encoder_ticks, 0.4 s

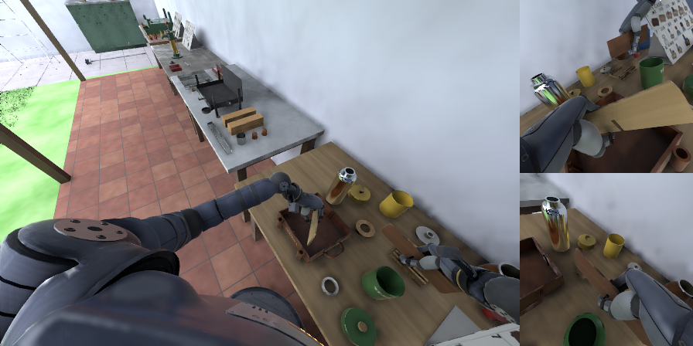R joints 31 84 -63 125 40 -42 82, 416 -318 152, -5 32 -95, 96 -25 -13, 0, tips 19 45 124, 23 55 126, 5 46 122, -10 44 56, -22 42 50. L joints 27 17 -44 90 61 -60 -17, 463 -41 95, -21 -28 -94, -52 84 -13, 2, tips 16 -36 122, 23 -51 123, 6 -55 124, -10 -42 56, -22 -42 51. Torso joints 747. Base. Head 24 50. Camera 121 31 717, 59 26 -77, 40 -92 0
2397,3008,1335,3470,2498,1573,2976,0,19,45,124,23,55,126,5,46,122,-10,44,56,-22,42,50,2354,2246,1543,3075,2746,1365,1858,2,16,-36,122,23,-51,123,6,-55,124,-10,-42,56,-22,-42,51,747,0,0,2048,2317,2616

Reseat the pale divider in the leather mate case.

2397,3008,1336,3470,2498,1572,2976,0,20,55,120,22,45,122,6,47,122,-10,43,56,-21,41,51,2379,2260,1603,3142,2781,1306,1995,0,17,-46,119,23,-48,123,6,-43,120,-10,-43,56,-21,-41,51,747,0,0,2048,2317,2616
